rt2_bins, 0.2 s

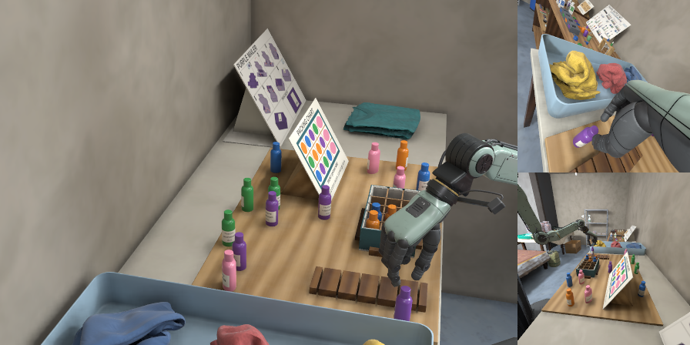R 635 75 131, 6 0 -100, 100 7 6, 16, tips 19 31 148, 20 81 150, 8 52 89, -13 48 79. Base. Camera 1314 937 908, -35 -82 -46, -92 39 0

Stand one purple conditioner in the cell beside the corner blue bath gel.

0 129 131 117 128 128 128 219 128 128 128 128 128 128 128 128 128 128 128 128 128 128 128
